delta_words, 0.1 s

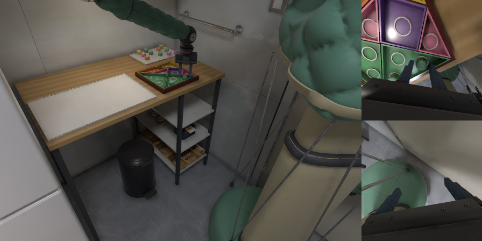R 764 956 635, -1 92 40, 100 1 -1, 110. L 44 512 1055, 0 100 0, 100 0 -5, 41. Base. Camera 1405, 2 62 79, 100 -4 0

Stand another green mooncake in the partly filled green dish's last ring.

R right 0 L left 4 up 23 away 9 B500500500
